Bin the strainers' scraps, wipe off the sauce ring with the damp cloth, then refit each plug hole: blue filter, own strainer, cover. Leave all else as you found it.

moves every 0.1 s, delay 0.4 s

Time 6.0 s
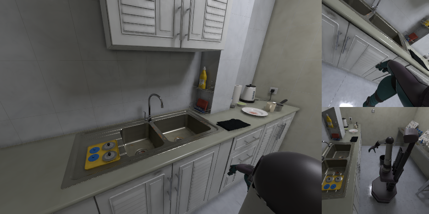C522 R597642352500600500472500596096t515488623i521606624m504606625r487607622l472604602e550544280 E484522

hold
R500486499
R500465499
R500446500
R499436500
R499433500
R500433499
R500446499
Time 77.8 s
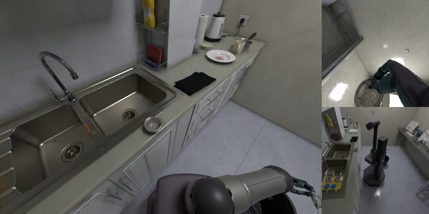C548 R703695275553437443569494572000t513539625i519549622m504551622r490540566l479539559e622644280 E502548

hold
R500475500
R500459500
R500479500e506478500
R499513500e496516496
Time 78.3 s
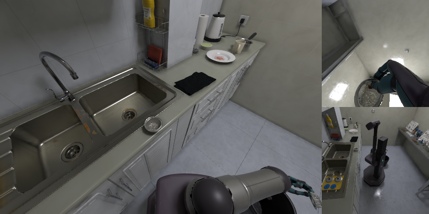C548 R703696275554437443569494572000t513539625i519549622m504551622r490540566l479539559e622645280 E502548

R499508499
R499482499
R499490499
R499520500
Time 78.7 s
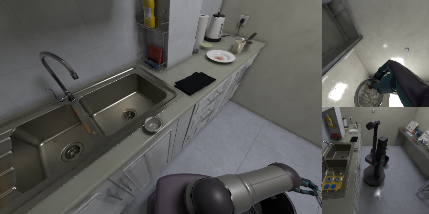C548 R703690275554438443569494572000t513539625i519549622m504551622r490540566l479539559e624638281 E502548

R499533500
hold
hold
hold
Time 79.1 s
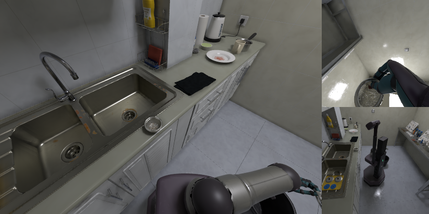C548 R700687271554437443569494572000t513539625i519549622m504551622r490540566l479539559e621635277 E502548

hold
hold
R500500500507497498500
R500500500515494496500
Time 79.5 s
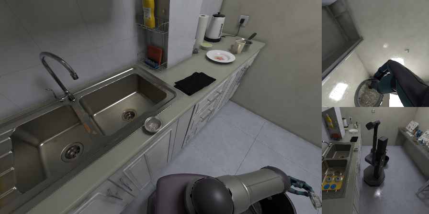C548 R700695271554437443569494572000t513539625i519549622m504551622r490540566l479539559e619644277 E502548

R501500500520492495500
R501499499522491495500
R501498500522491495500
R500499500522491495500
R500499500522491495500e502502491
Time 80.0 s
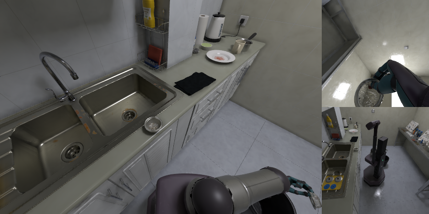C548 R700695271555443439565483574000t513539625i519549622m504551622r490540566l479539559e619645276 E502548

R500499499522491495500
R501499499522491494500
R501499499522491494500
R500499499522491495500
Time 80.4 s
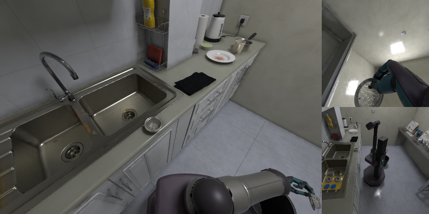C548 R701696271559457432556461573000t513539625i519549622m504551622r490540566l479539559e619646274 E502548

R500499498522491495500
R500498498522491495500
R500499499522491495500
R500499499522491495500
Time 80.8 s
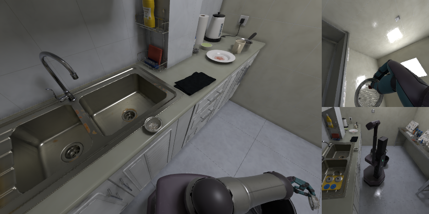C548 R704697274563469429547442567000t513539625i519549622m504551622r490540566l479539559e622647276 E502548

R500499499521492495500
R500499498515494496500
hold
hold
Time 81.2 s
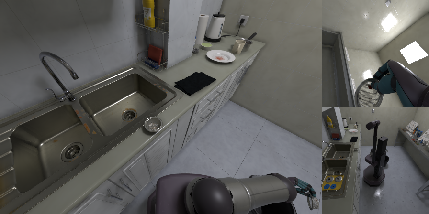C548 R705698274570486430536422552000t513539625i519549622m504551622r490540566l479539559e623645273 E502548

hold
hold
R498498501494500505500
R497497501487500510500
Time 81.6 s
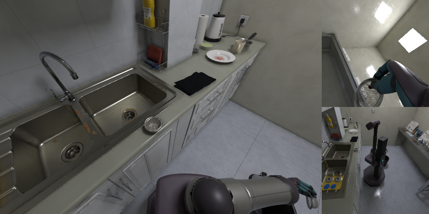C548 R705698273574493433531415543000t513539625i519549622m504551622r490540566l479539559e623645272 E502548

R497496501483500514500
R497496500481500515500
R496496500480500515500
R496496500480500515500e506471501
R497496500480500515500
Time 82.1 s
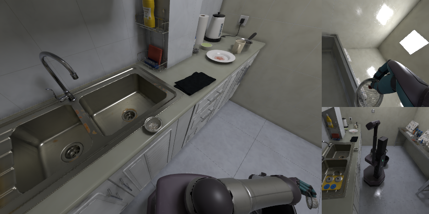C548 R705698274574492433534419548000t513539625i519549622m504551622r490540566l479539559e624643272 E502548

R497497500481500515500
R497497500481500515500
R497497500481500515500
R498496500480500515500
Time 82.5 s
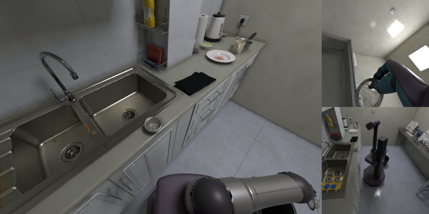C548 R704696274576490435547439564000t513539625i519549622m504551622r490540566l479539559e627633273 E502548

R498496500480500515500
R498496500480500515500
R498496500481500516500e498470508
R498496500481500516500e497470508
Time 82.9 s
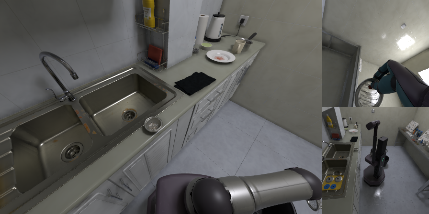C548 R703696274578489438556467576000t513539625i519549622m504551622r490540566l479539559e628621275 E502548

R497495500481499516500e496470508
R496493500482499516500e494465509
R495487500485499517500e492459507
R493474502491498520500e487441501
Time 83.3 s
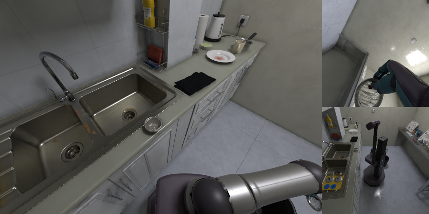C548 R703695274580489441559495581000t513539625i519549622m504551622r490540566l479539559e627611278 E502548

R491459503497497522500e479424494
R491446502501496523500e470411487
R491441501503496524500e461411482
R492446501504496525500e458421480
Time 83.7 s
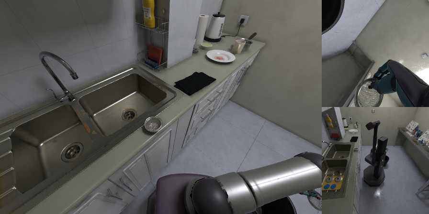C548 R702692275583492444556522580000t513539625i519549622m504551622r490540566l479539559e625598281 E502548

R492454502504496525500e459435479
R492462504503496525500e462448479
R490465507503496525500e464457480
R485462513503497523500e463461487
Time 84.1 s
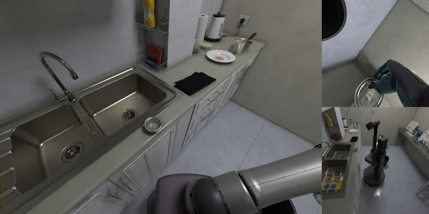C548 R696675272584514448544536582000t513539625i519549622m504551622r490540566l479539559e611568272 E502548

R480460518502498520500e462465495
R483469515501499513500
hold
R496494504
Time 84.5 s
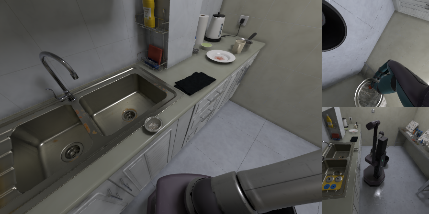C548 R697666277580536452531543585000t513539625i519549622m504551622r490540566l479539559e605557271 E502548

hold
hold
hold
R502499499506505498500
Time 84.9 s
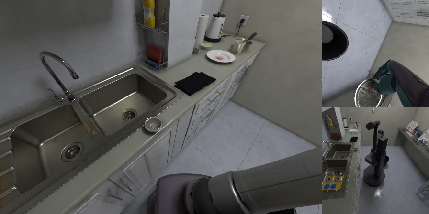C548 R692656282573551454522546586000t513539625i519549622m504551622r490540566l479539559e594547269 E502548

R505500499511511497500
R507500498515515496500
R507500498517517495500
R507500498517518495500
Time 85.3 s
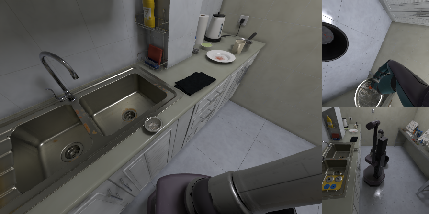C548 R692656282573551454523545586000t513539625i519549622m504551622r490540566l479539559e594547269 E502548

R507500498518518495500
R507500498517517494500
R507500497517517494500
R507500498517517494500
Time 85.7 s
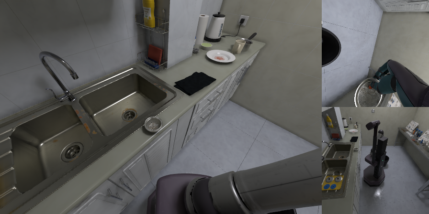C548 R694656282567556452538530588000t513539625i519549622m504551622r490540566l479539559e596548269 E502548

R507500498517518495500
R507500498517518495500
R507499498517518495500
R507500498517517494500
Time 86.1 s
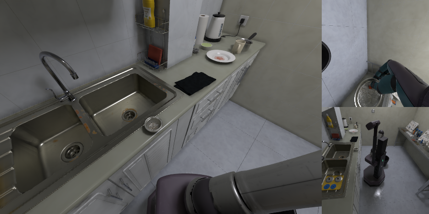C548 R696657281560563451559507581000t513539625i519549622m504551622r490540566l479539559e598550268 E502548

R507500498517517494500e508506496
R507500497517517495500
R507499497518518495500
R507500497517518495500
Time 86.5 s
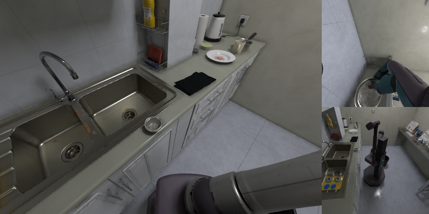C548 R699657281554570452574489567000t513539625i519549622m504551622r490540566l479539559e600552269 E502548

R506500497517518495500
R507500497517517494500
R506500497517517494500
R506501497517517495500
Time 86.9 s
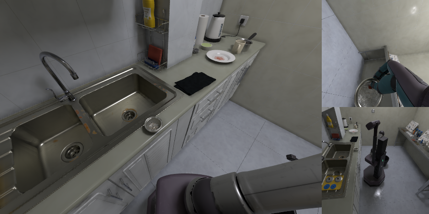C548 R698657277549575456583475549000t513539625i519549622m504551622r490540566l479539559e599553265 E502548

R506500497516517495500
R505499498512512496500e505505497
Re503503496
hold
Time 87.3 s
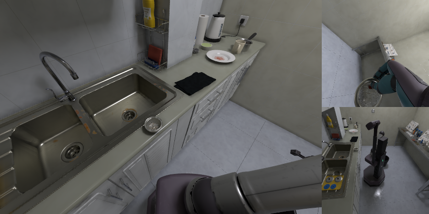C548 R700657276545581463589461522000t513539625i519549622m504551622r490540566l479539559e602556265 E502548

hold
hold
R494497504495494502500
R490494507490488504500
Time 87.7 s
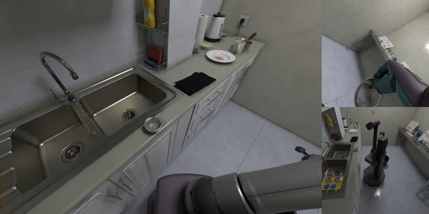C548 R702657275544584467590456509000t513539625i519549622m504551622r490540566l479539559e603557264 E502548

R486492509486483505500
R485492509484482505500
R485492509484481505500
R484492510484481505500
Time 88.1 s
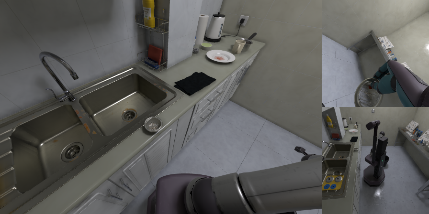C548 R700657277544583466590458515000t513539625i519549622m504551622r490540566l479539559e602556264 E502548

R485492510484481505500
R486492509484481505500
R487493508484481505500
R488493507485481505500
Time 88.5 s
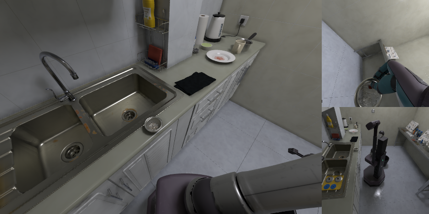C548 R696654279547579461587467538000t513539625i519549622m504551622r490540566l479539559e599552265 E502548

R488494507485481506500
R488494507484481506500
R488494507484481505500
R488493507484481505500
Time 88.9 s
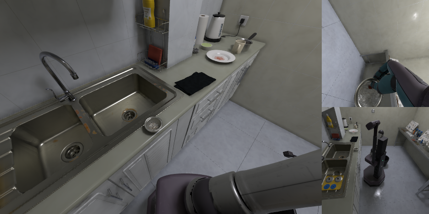C548 R692652282552574458577481561000t513539625i519549622m504551622r490540566l479539559e594548265 E502548

R488494507485481505500
R488493508485481505500
R488494508484481505500
R488494508484481505500
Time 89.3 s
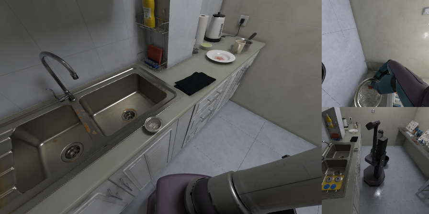C548 R688650285558569456560500580000t513539625i519549622m504551622r490540566l479539559e589545265 E502548

R488493509484481506500
R488493509484481506500
R488493509484481505500
R487493509485482505500
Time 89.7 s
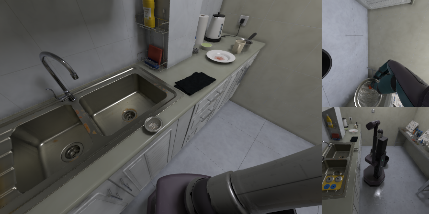C548 R685648287563564457541519589000t513539625i519549622m504551622r490540566l479539559e586542265 E502548

R484491512486483506500
R480488516488485506500
R470482526491489507500e473489516
R461476536495493508500e464486521
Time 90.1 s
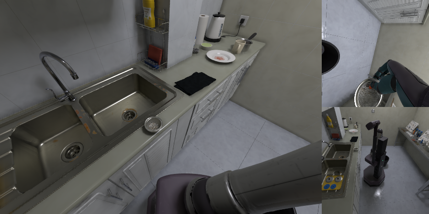C548 R681646290568561460522535591000t513539625i519549622m504551622r490540566l479539559e583541266 E502548

R454472544498496509500
R452470547499498509500
R452471548499499509500
R453471549499499509500
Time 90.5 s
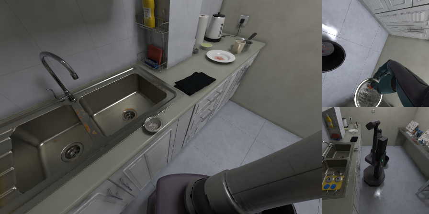C548 R675642302570562463503549587000t513539625i519549622m504551622r490540566l479539559e578538273 E502548

R453471550499499508500
R454471550499499508500
R454472551499499508500
R455472551499499509500
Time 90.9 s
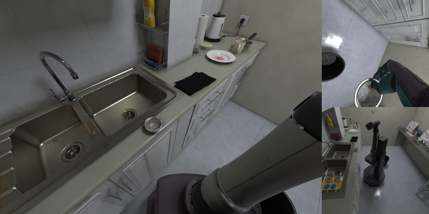C548 R659632318564568464496550587000t513539625i519549622m504551622r490540566l479539559e565534278 E502548

R454472551499499509500
R454472551499499510500
R454472551499499510500
R455472551499498510500
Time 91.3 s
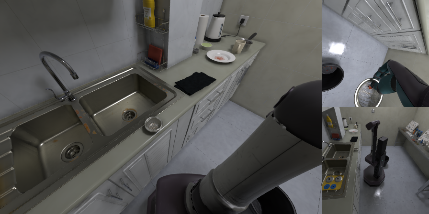C548 R644623335558573464490550586000t513539625i519549622m504551622r490540566l479539559e559533279 E502548

R455473552500498510500
R455473551500498509500
R455472551499499509500
R454473548499499509500
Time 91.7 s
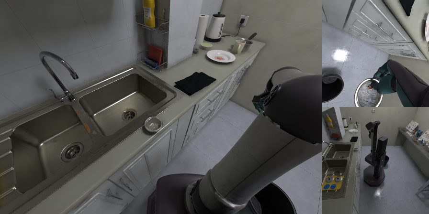C548 R628614352550579464483550585000t513539625i519549622m504551622r490540566l479539559e557533283 E502548

R447478536500500509500
R440484522501501507500
R435488510501502506500
R433490506501502505500
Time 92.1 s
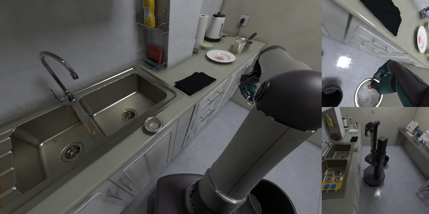C548 R615606367543583464478549584000t513539625i519549622m504551622r490540566l479539559e558535287 E502548

R432492503501502505500
R432493502501502505500
R431493499501502505500
R431493497501502506500
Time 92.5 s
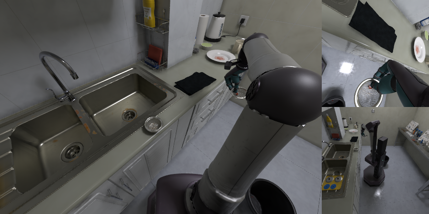C548 R592601375535586464474546585000t513539625i519549622m504551622r490540566l479539559e553534289 E502548

R432494494501503506500
R433495492501503506500
R433497489501503506500
R434498485501503506500
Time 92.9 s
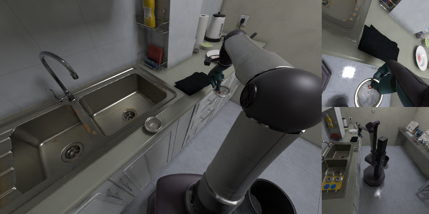C548 R569599375530588464474544586000t513539625i519549622m504551622r490540566l479539559e548532284 E502548

R434500481501503507500
R439501478501502506500
R457501483501502505500
hold
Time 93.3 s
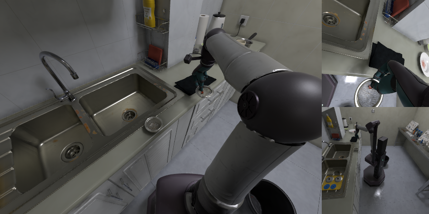C548 R546598372523591464474541587000t513539625i519549622m504551622r490540566l479539559e545531279 E502548

R493500496
R499499498
hold
hold
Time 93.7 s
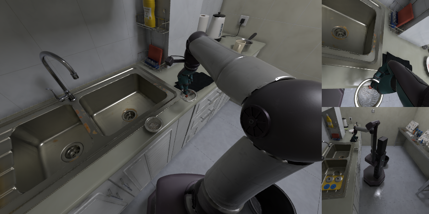C548 R530598366517592465474539589000t513539625i519549622m504551622r490540566l479539559e543530274 E502548

hold
hold
R502500498
hold
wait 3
